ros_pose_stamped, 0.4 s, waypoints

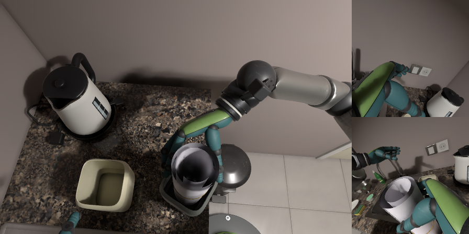R 408 27 1195, -62 62 -48, 71 70 -2, 87, tips 15 -5 125, 21 100 126, 4 95 126, -13 93 122, -28 93 108. L 490 281 1271, 78 -37 -50, -49 -87 -12, 96, tips 15 12 123, 21 -106 124, 4 -106 125, -13 -107 122, -28 -104 102. Camera 358 113 1667, 32 -26 -91, -63 -78 1
right_pose: {position: {x: 0.4076, y: 0.0267, z: 1.1955}, orientation: {x: -0.338, y: -0.792, z: -0.189, w: 0.473}}
right_gripper: {position: 0.0874}
right_thumb: {thumb_x: 0.0145, thumb_y: -0.0053, thumb_z: 0.1249}
right_index: {index_x: 0.0209, index_y: 0.0995, index_z: 0.1262}
right_middle: {middle_x: 0.0040, middle_y: 0.0946, middle_z: 0.1257}
right_ring: {ring_x: -0.0126, ring_y: 0.0934, ring_z: 0.1217}
right_little: {little_x: -0.0277, little_y: 0.0931, little_z: 0.1077}
left_pose: {position: {x: 0.4902, y: 0.2809, z: 1.2714}, orientation: {x: 0.831, y: -0.249, z: 0.493, w: 0.073}}
left_gripper: {position: 0.0960}
left_thumb: {thumb_x: 0.0150, thumb_y: 0.0120, thumb_z: 0.1231}
left_index: {index_x: 0.0211, index_y: -0.1056, index_z: 0.1242}
left_middle: {middle_x: 0.0040, middle_y: -0.1062, middle_z: 0.1253}
left_ring: {ring_x: -0.0126, ring_y: -0.1069, ring_z: 0.1215}
left_little: {little_x: -0.0282, little_y: -0.1044, little_z: 0.1022}

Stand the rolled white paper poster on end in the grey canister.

right_pose: {position: {x: 0.4077, y: 0.0262, z: 1.1887}, orientation: {x: -0.338, y: -0.792, z: -0.188, w: 0.472}}
right_gripper: {position: 0.0724}
right_thumb: {thumb_x: 0.0155, thumb_y: -0.0001, thumb_z: 0.1259}
right_index: {index_x: 0.0207, index_y: 0.0970, index_z: 0.1269}
right_middle: {middle_x: 0.0044, middle_y: 0.0900, middle_z: 0.1258}
right_ring: {ring_x: -0.0125, ring_y: 0.0923, ring_z: 0.1223}
right_little: {little_x: -0.0277, little_y: 0.0930, little_z: 0.1078}
